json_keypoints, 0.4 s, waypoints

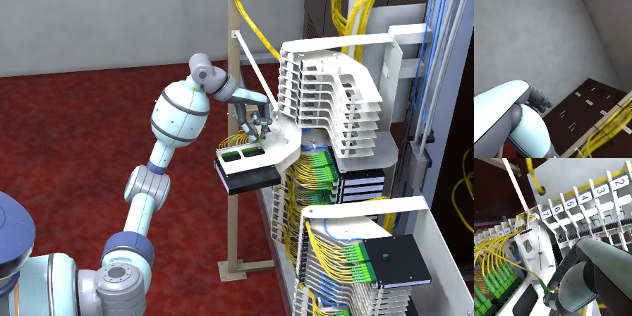R 436 -578 1128, -46 -18 -87, 35 -94 1, 0, tips 15 37 124, 16 57 125, 7 44 67, -10 41 60. L 513 113 1167, 21 -98 5, -96 -22 -20, 96, tips 15 12 123, 21 -106 124, 4 -106 125, -13 -107 122. Camera -992 -296 2306, 75 -12 -65, -15 -99 1
{"right": {"points": [491.2, -555.6, 1232.4, 432.7, -568.2, 1128.0, 439.7, -586.9, 1128.2], "thumb": [14.6, 37.1, 123.7], "index": [15.9, 57.5, 124.8], "middle": [6.8, 43.5, 67.3], "ring": [-10.1, 41.3, 60.0]}, "left": {"points": [488.0, 230.2, 1161.1, 458.0, 100.4, 1155.2, 568.9, 125.6, 1178.2], "thumb": [15.0, 12.0, 123.1], "index": [21.1, -105.6, 124.2], "middle": [4.0, -106.2, 125.3], "ring": [-12.6, -106.9, 121.5]}}

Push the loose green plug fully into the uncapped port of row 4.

{"right": {"points": [487.6, -529.0, 1222.0, 423.8, -534.5, 1120.0, 427.9, -554.4, 1120.5], "thumb": [14.8, 39.7, 122.9], "index": [15.9, 54.7, 123.9], "middle": [6.7, 43.6, 67.4], "ring": [-10.1, 41.2, 60.1]}, "left": {"points": [487.9, 230.2, 1161.3, 457.9, 100.5, 1155.5, 568.8, 125.7, 1178.5]}}
